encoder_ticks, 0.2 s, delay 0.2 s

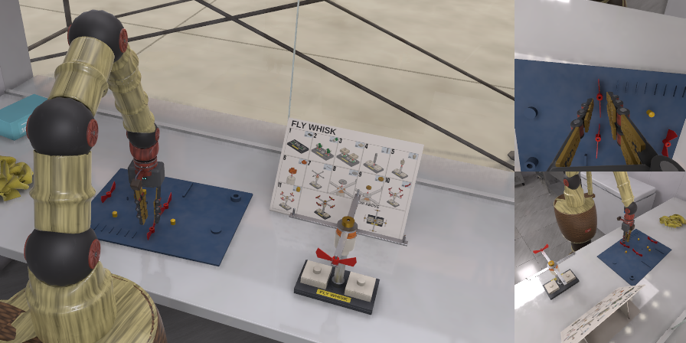R joints -16 20 35 96 0 28 2, 536 141 70, 0 0 -100, -25 97 0, 28. Torso joints 261. Base. Camera -560 -587 1094, 78 29 -55, 37 -93 4
1870,2280,2452,3137,2044,2368,2067,28,261,0,0,2048

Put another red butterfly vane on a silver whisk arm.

1874,2279,2452,3138,2044,2367,2063,28,261,0,0,2048
